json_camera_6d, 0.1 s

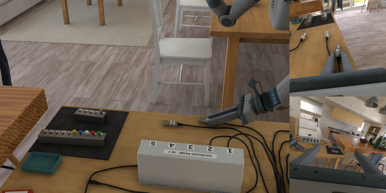R 152 -537 1681, -49 51 -70, -87 -34 36, 128. L 251 89 1314, -81 32 49, 30 -49 82, 22. Camera 761, -3 -86 -50
{"right": {"position": [0.152, -0.537, 1.681], "rotation": [0.051, -0.791, -0.610, -0.869, -0.336, 0.363], "gripper": 0.128}, "left": {"position": [0.251, 0.089, 1.314], "rotation": [-0.501, -0.812, -0.298, 0.299, -0.486, 0.821], "gripper": 0.022}}

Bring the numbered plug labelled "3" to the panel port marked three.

{"right": {"position": [0.151, -0.537, 1.681], "rotation": [0.052, -0.791, -0.609, -0.869, -0.336, 0.362], "gripper": 0.128}, "left": {"position": [0.251, 0.089, 1.313], "rotation": [-0.502, -0.812, -0.298, 0.298, -0.486, 0.822], "gripper": 0.000}}
